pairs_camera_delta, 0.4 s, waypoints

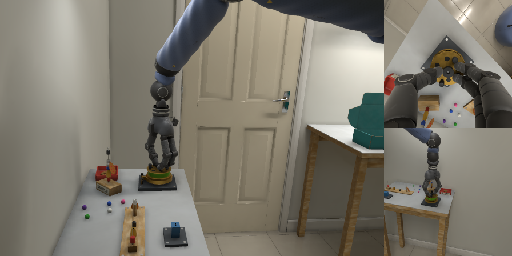R -118 127 1187, -5 97 25, 71 21 -67, 23, tips 0 -23 175, 15 23 177, -15 21 177. Base. Camera 505, 5 -97 -25

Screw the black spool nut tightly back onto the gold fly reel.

position x=+0 y=+0 z=-1 rotation rx=+2.2 ry=-44.9 rz=-11.4 grip=+11 thumb thumb_x=+0 thumb_y=-7 thumb_z=+2 index index_x=+0 index_y=+3 index_z=+1 middle middle_x=+0 middle_y=+6 middle_z=+2 | base forward=+0 left=+0 turn_left=+0.0
